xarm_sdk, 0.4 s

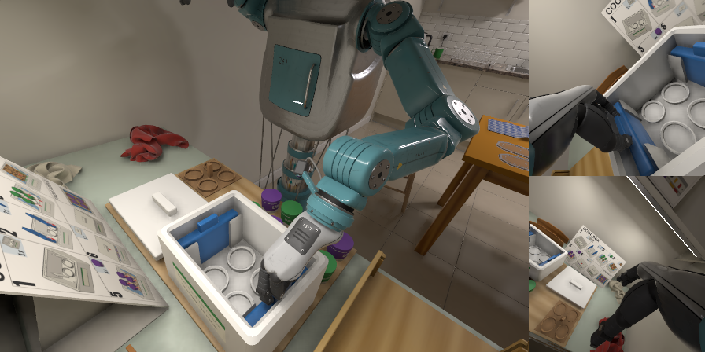R 405 -38 495, 0 0 -100, 100 0 0, 96, tips 15 -12 123, 21 106 124, 4 106 125. L 588 437 138, 0 0 -100, -100 -6 0, 25, tips 14 -19 124, 15 -72 125, 6 -45 62. Camera 764 555 501, -57 -58 -59, -75 66 8
right.set_servo_cartesian([405.2, -37.9, 494.8, -180.0, 0.0, 89.9])
right.set_gripper_position(850)
right.move_thumb(15.0, -12.0, 123.1)
right.move_index(21.2, 105.6, 124.2)
right.move_middle(4.0, 106.3, 125.3)
left.set_servo_cartesian([587.9, 436.7, 138.3, 179.9, 0.1, -86.3])
left.set_gripper_position(219)
left.move_thumb(14.1, -19.1, 124.4)
left.move_index(14.6, -72.2, 125.1)
left.move_middle(6.3, -45.5, 62.3)

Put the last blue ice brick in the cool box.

right.set_servo_cartesian([405.0, -37.9, 494.8, -180.0, 0.0, 90.0])
left.set_servo_cartesian([587.8, 436.6, 137.5, 180.0, 0.2, -86.4])
left.set_gripper_position(227)
left.move_thumb(14.2, -17.9, 124.4)
left.move_index(14.7, -73.5, 125.2)
left.move_middle(6.4, -45.5, 62.2)
